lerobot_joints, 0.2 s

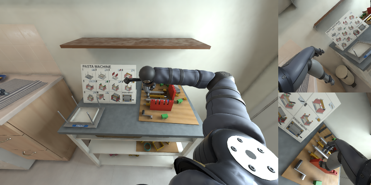R joints 91 67 -85 122 56 -102 81, 481 -353 154, -11 -14 -98, 82 -58 -1, 34, tips 15 23 124, 24 71 125, 6 71 125, -10 40 66, -21 39 60. L joints 75 43 -37 56 98 -75 -46, 694 321 254, 24 -29 -93, -59 72 -38, 96, tips 15 12 123, 21 -106 124, 4 -106 125, -13 -107 122, -28 -104 102. Torso joints 681. Base. Head -33 39. Camera 122 -47 544, 65 -43 -63, -55 -84 0
{"right_j1.pos": 90.5, "right_j2.pos": 67.0, "right_j3.pos": -85.0, "right_j4.pos": 122.4, "right_j5.pos": 55.8, "right_j6.pos": -102.3, "right_j7.pos": 81.4, "right_grip.pos": 35, "right_thumb_x.pos": 15.2, "right_thumb_y.pos": 22.7, "right_thumb_z.pos": 124.5, "right_index_x.pos": 23.7, "right_index_y.pos": 71.3, "right_index_z.pos": 124.9, "right_middle_x.pos": 6.3, "right_middle_y.pos": 71.4, "right_middle_z.pos": 125.0, "right_ring_x.pos": -10.0, "right_ring_y.pos": 40.2, "right_ring_z.pos": 66.4, "right_little_x.pos": -21.0, "right_little_y.pos": 39.2, "right_little_z.pos": 59.5, "left_j1.pos": 74.5, "left_j2.pos": 43.2, "left_j3.pos": -37.1, "left_j4.pos": 56.4, "left_j5.pos": 98.1, "left_j6.pos": -75.4, "left_j7.pos": -46.4, "left_grip.pos": 100, "left_thumb_x.pos": 15.1, "left_thumb_y.pos": 12.0, "left_thumb_z.pos": 123.1, "left_index_x.pos": 21.1, "left_index_y.pos": -105.7, "left_index_z.pos": 124.2, "left_middle_x.pos": 4.0, "left_middle_y.pos": -106.2, "left_middle_z.pos": 125.3, "left_ring_x.pos": -12.5, "left_ring_y.pos": -106.9, "left_ring_z.pos": 121.5, "left_little_x.pos": -28.1, "left_little_y.pos": -104.4, "left_little_z.pos": 102.2, "t1.pos": 680.8, "forward.pos": 0.0, "left.pos": 0.0, "turn_left.pos": 0.0, "pan.pos": -33.3, "tilt.pos": 38.8}

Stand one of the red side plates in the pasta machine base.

{"right_j1.pos": 88.1, "right_j2.pos": 74.6, "right_j3.pos": -86.0, "right_j4.pos": 126.2, "right_j5.pos": 53.1, "right_j6.pos": -101.0, "right_j7.pos": 79.3, "right_grip.pos": 36, "right_thumb_x.pos": 15.3, "right_thumb_y.pos": 22.4, "right_thumb_z.pos": 124.5, "right_index_x.pos": 23.7, "right_index_y.pos": 71.7, "right_index_z.pos": 125.1, "right_middle_x.pos": 6.3, "right_middle_y.pos": 71.3, "right_middle_z.pos": 125.0, "right_ring_x.pos": -10.1, "right_ring_y.pos": 40.6, "right_ring_z.pos": 66.3, "right_little_x.pos": -20.7, "right_little_y.pos": 39.2, "right_little_z.pos": 59.5, "left_j1.pos": 74.5, "left_j2.pos": 43.2, "left_j3.pos": -37.1, "left_j4.pos": 56.2, "left_j5.pos": 98.0, "left_j6.pos": -75.4, "left_j7.pos": -46.5, "left_grip.pos": 100, "left_thumb_x.pos": 15.1, "left_thumb_y.pos": 12.0, "left_thumb_z.pos": 123.1, "left_index_x.pos": 21.1, "left_index_y.pos": -105.7, "left_index_z.pos": 124.2, "left_middle_x.pos": 4.0, "left_middle_y.pos": -106.2, "left_middle_z.pos": 125.3, "left_ring_x.pos": -12.5, "left_ring_y.pos": -106.9, "left_ring_z.pos": 121.5, "left_little_x.pos": -28.1, "left_little_y.pos": -104.4, "left_little_z.pos": 102.2, "t1.pos": 680.9, "forward.pos": 0.0, "left.pos": 0.0, "turn_left.pos": 0.0, "pan.pos": -33.2, "tilt.pos": 38.8}
